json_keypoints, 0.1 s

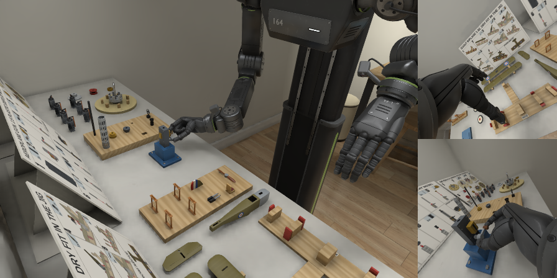R 405 -204 868, 93 -6 -37, -6 -100 0, 20, tips 12 15 105, 12 58 105, 5 38 54, -8 35 48, -18 35 43. L 395 328 1076, 0 0 -100, -100 0 0, 81, tips 13 10 103, 18 -89 104, 3 -90 105, -11 -90 102, -24 -88 86. Base. Camera 884 454 1384, -59 -60 -54, -73 68 4
{"right": {"points": [293.6, -197.2, 912.7, 405.9, -184.2, 867.8, 403.5, -224.0, 867.9], "thumb": [12.4, 15.5, 104.7], "index": [12.4, 58.3, 105.5], "middle": [5.3, 37.6, 53.8], "ring": [-8.2, 35.2, 48.2], "little": [-18.3, 34.9, 43.4]}, "left": {"points": [394.8, 328.5, 1196.1, 344.3, 328.3, 1076.2, 444.9, 328.2, 1075.9], "thumb": [12.6, 10.3, 103.3], "index": [17.8, -89.0, 104.3], "middle": [3.3, -89.5, 105.3], "ring": [-10.6, -90.1, 102.1], "little": [-23.6, -87.9, 85.7]}, "base": [0.0, 0.0, 0.000]}

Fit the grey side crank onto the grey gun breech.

{"right": {"points": [296.1, -197.0, 912.5, 407.9, -191.7, 867.6, 406.4, -216.0, 867.7], "thumb": [12.7, 23.6, 103.7], "index": [13.5, 49.6, 103.7], "middle": [5.4, 37.6, 53.7], "ring": [-8.3, 34.4, 49.0], "little": [-18.0, 34.9, 43.3]}, "left": {"points": [394.6, 328.4, 1196.1, 344.2, 328.3, 1076.1, 444.8, 328.2, 1076.0]}}
